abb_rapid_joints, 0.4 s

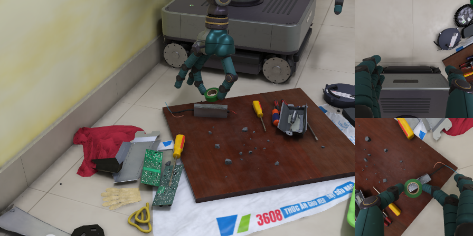R joints 103 99 22 74 22 -27 64, 75 -651 137, 1 -21 -98, -95 32 -8, 56, tips 0 -46 232, 37 135 227, 0 38 234, -37 135 227. L joints -8 96 0 96 67 -22 33, 449 -46 338, 0 0 -100, 0 -100 0, 202, tips 0 120 232, 37 -117 234, 0 -117 234, -37 -117 234. Torso joints 23. Camera 573 -2116 963, -34 78 -52, 92 39 -3
T_ROB_R: MoveAbsJ [103.0,98.8,22.3,74.4,21.6,-26.9,64.2], vmax, fine, tool0;
T_ROB_R: g_MoveTo 55.9;
T_ROB_R: Set_thumb [0.0,-46.1,231.7];
T_ROB_R: Set_index [36.8,135.1,226.8];
T_ROB_R: Set_middle [0.0,38.1,234.4];
T_ROB_R: Set_ring [-36.8,135.0,227.1];
T_ROB_L: MoveAbsJ [-8.1,95.7,0.4,96.2,67.2,-22.0,33.0], vmax, fine, tool0;
T_ROB_L: g_MoveTo 201.7;
T_ROB_L: Set_thumb [0.0,119.6,231.8];
T_ROB_L: Set_index [36.8,-116.9,234.5];
T_ROB_L: Set_middle [0.0,-116.9,234.5];
T_ROB_L: Set_ring [-36.8,-116.9,234.5];
Set_torso [23.0];

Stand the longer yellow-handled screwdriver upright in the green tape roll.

T_ROB_R: MoveAbsJ [99.4,97.0,19.9,73.8,39.5,-17.2,66.0], vmax, fine, tool0;
T_ROB_R: g_MoveTo 41.5;
T_ROB_R: Set_thumb [0.0,-42.5,230.8];
T_ROB_R: Set_index [36.9,134.8,226.9];
T_ROB_R: Set_middle [0.0,32.1,233.2];
T_ROB_R: Set_ring [-36.9,134.7,227.2];
T_ROB_L: MoveAbsJ [-8.1,95.7,0.4,96.1,67.2,-22.0,33.0], vmax, fine, tool0;
